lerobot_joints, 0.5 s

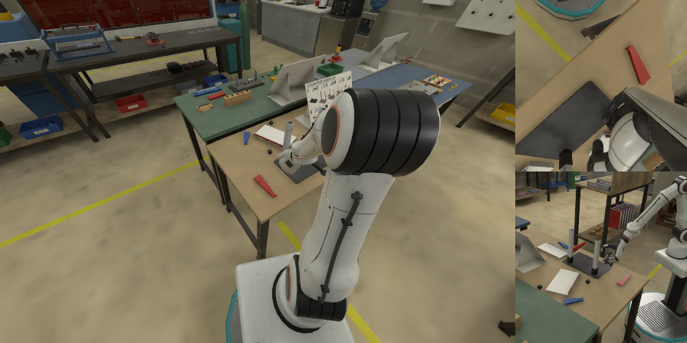R joints 17 12 130 -104 -4 -28, 614 -198 103, 69 -60 -40, 8 61 -79, 25, tips 24 34 155, 23 99 157, 9 62 105, -14 57 93, -31 55 84. Torso joints 493. Base. Head -11 49. Camera 17 141 756, 64 -13 -76, -20 -98 0
{"j1.pos": 16.6, "j2.pos": 11.9, "j3.pos": 129.6, "j4.pos": -104.0, "j5.pos": -4.3, "j6.pos": -28.4, "grip.pos": 18, "thumb_x.pos": 23.8, "thumb_y.pos": 33.9, "thumb_z.pos": 154.9, "index_x.pos": 23.5, "index_y.pos": 98.7, "index_z.pos": 156.6, "middle_x.pos": 9.0, "middle_y.pos": 61.9, "middle_z.pos": 105.1, "ring_x.pos": -14.1, "ring_y.pos": 57.0, "ring_z.pos": 93.5, "little_x.pos": -30.7, "little_y.pos": 55.2, "little_z.pos": 84.4, "t1.pos": 492.8, "forward.pos": 0.0, "left.pos": 0.0, "turn_left.pos": 0.0, "pan.pos": -11.4, "tilt.pos": 49.3}

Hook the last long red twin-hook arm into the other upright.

{"j1.pos": 19.6, "j2.pos": 10.1, "j3.pos": 127.1, "j4.pos": -117.5, "j5.pos": -31.7, "j6.pos": 6.7, "grip.pos": 19, "thumb_x.pos": 23.7, "thumb_y.pos": 33.1, "thumb_z.pos": 154.9, "index_x.pos": 23.4, "index_y.pos": 98.7, "index_z.pos": 156.6, "middle_x.pos": 9.0, "middle_y.pos": 62.0, "middle_z.pos": 105.3, "ring_x.pos": -14.1, "ring_y.pos": 56.9, "ring_z.pos": 93.4, "little_x.pos": -30.4, "little_y.pos": 55.1, "little_z.pos": 84.4, "t1.pos": 492.8, "forward.pos": 0.0, "left.pos": 0.0, "turn_left.pos": 0.0, "pan.pos": -11.4, "tilt.pos": 49.3}
